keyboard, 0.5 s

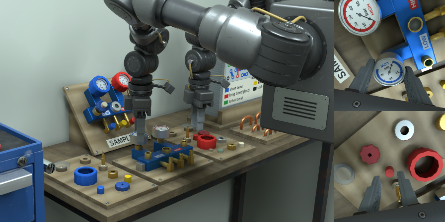R 117 546 1656, 1 100 0, 41 0 -91, 28. L -56 523 1475, 0 100 0, 16 0 -99, 49. Base. Camera 595, 1 29 96, 100 -4 0

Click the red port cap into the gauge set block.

L> q6 z15
